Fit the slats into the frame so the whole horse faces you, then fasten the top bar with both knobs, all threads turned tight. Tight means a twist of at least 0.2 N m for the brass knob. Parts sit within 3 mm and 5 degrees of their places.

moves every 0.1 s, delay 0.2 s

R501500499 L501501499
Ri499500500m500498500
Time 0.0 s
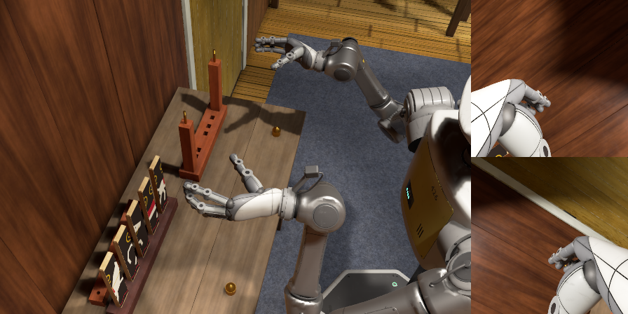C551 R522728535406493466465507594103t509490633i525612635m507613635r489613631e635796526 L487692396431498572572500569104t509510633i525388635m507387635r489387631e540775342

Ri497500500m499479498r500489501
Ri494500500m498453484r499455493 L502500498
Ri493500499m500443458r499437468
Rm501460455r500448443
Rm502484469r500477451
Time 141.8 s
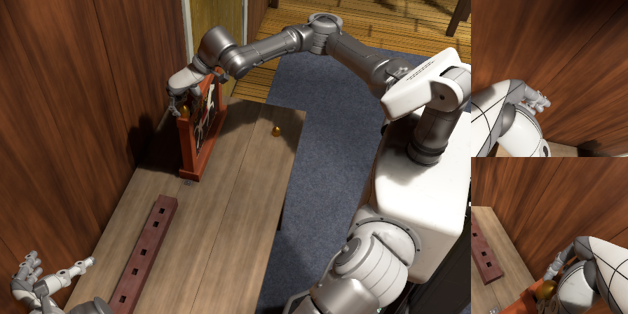C551 R462747494500600500402500478016t515528633i522572635m507549568r489547560e564716541 L417704354525540588595471486104t509510633i525388635m507387635r489387631e489743297

R510467504501497501500i496507500m500500506r500498506
R523483511502492503500i498500500m500500505r500500504
R536506518504488504500i499497500
R542523523505486505500m500500502r500500502
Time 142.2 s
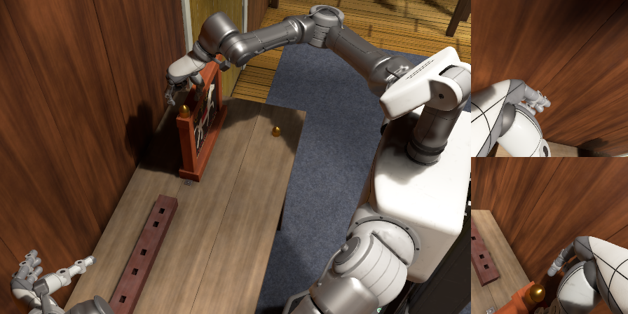C551 R463736496499600501403499477034t513517633i517588635m507547576r489544568e564710543 L417704354525540588595471486104t509510633i525388635m507387635r489387631e489743297

R543528523505486505500
R542531523505486505500
R541530522504486505500
R541531521504486505500
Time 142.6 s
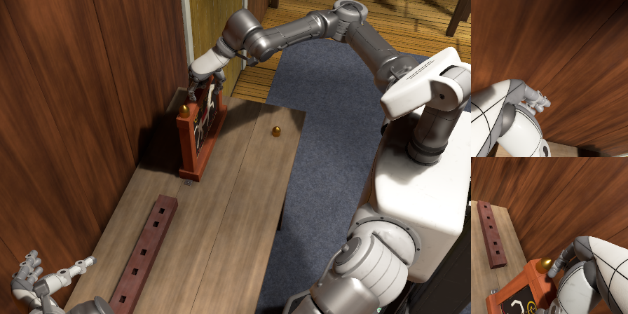C551 R479742505491599507409495459033t513516633i516585635m507547580r489544571e584711549 L417703354525540588595471486104t509510633i525388635m507387635r489387631e489744297

R541530521505486505500
R541530522505486505500
R541530522505486505500
R541531522505486504500
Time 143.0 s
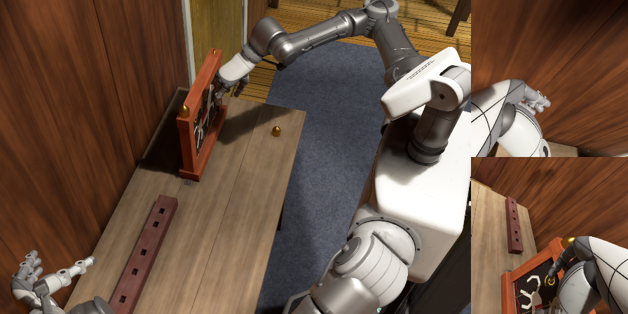C551 R495754514481598511420491441033t513516633i516585635m507547580r489544571e607709552 L417703354525540588595471486104t509510633i525388635m507387635r489387631e489743297

R541530522505486504500
R541530522504486505500
R541530522505486505500
R540530522505486505500
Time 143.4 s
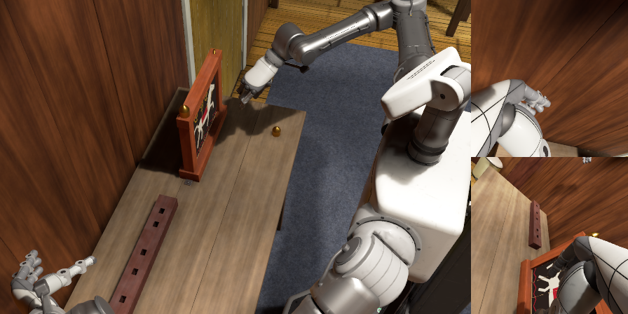C551 R512767524471595513434491425033t513516633i516585635m507547580r489544571e625701550 L417703354525540588595471487104t509510633i525388635m507387635r489387631e489743297

R540531522505485504500
R540531521505485504500
R538533520505486504500
R530537516504489503500e508516498
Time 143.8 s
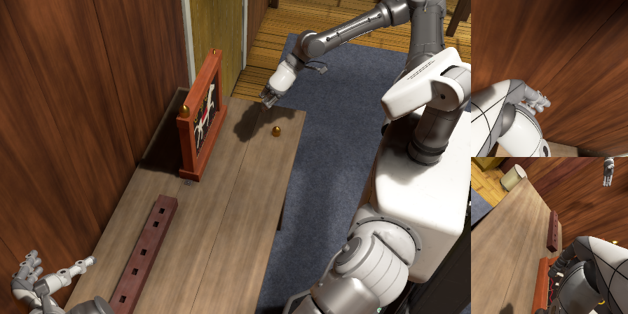C551 R528779533461591513452492413033t513516633i516585635m507547580r489544571e635695548 L417703354525540588595471486104t509510633i525388635m507387635r489387631e489743297

R522541510503493502500
R511542505501496501500
R505542502
R501534500
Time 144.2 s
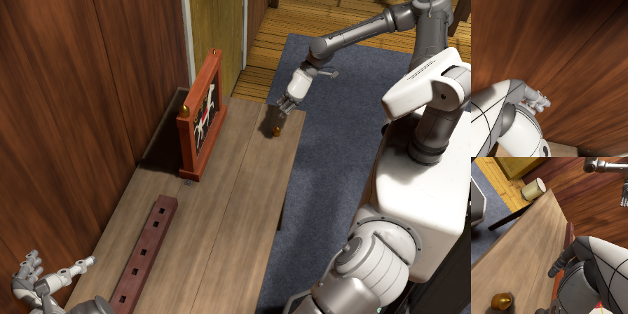C551 R540794540454588511466494406033t513516633i516585635m507547580r489544571e640702546 L417703354525540588595472487104t509510633i525388635m507387635r489387631e489743297

R501525499501500500500
R501513499
hold
hold
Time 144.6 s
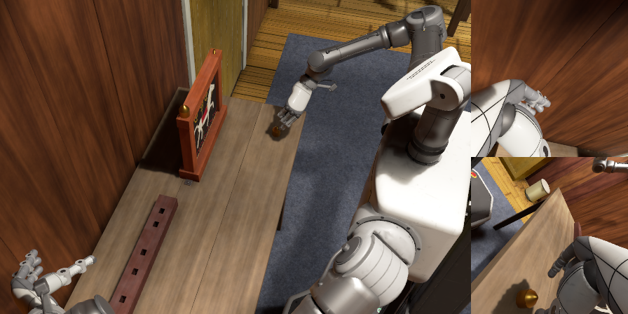C551 R541808541454588510468494406033t513516633i516585635m507547580r489544571e639715545 L417703354525540588595471487104t509510633i525388635m507387635r489387631e489743297

hold
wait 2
R500501499
hold
hold
